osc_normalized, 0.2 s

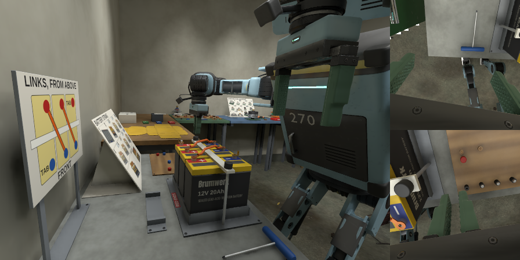R 379 -355 195, 0 0 -100, -12 -99 0, 13. L 470 176 334, -1 0 -100, -34 -94 0, 110. Base. Camera 751 364 352, -44 -88 -19, -90 44 5

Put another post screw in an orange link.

[-0.141, -0.116, -0.231, 0.002, -0.003, 0.024, 0.77, 0.000, 0.000, 0.000, 0.000, 0.000, 0.000, -0.99, 0.000, 0.000, 0.000]
